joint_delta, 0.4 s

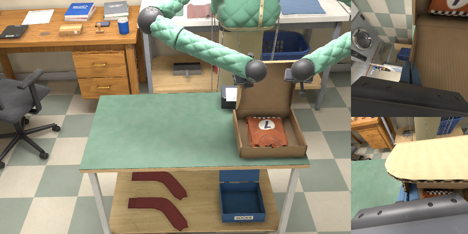R joints 87 32 -102 96 -58 106 -127, 659 -113 242, -70 -15 -70, -21 98 0, 3. L joints 88 34 -102 96 -58 106 -128, 659 133 243, -70 15 -69, -21 -98 -1, 3. Torso joints 790. Base. Camera 2058 -354 1165, -78 -3 -62, -1 100 -4

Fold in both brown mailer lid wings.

R514531483507550431574501 L511532487507546431579501 T498 B500500500
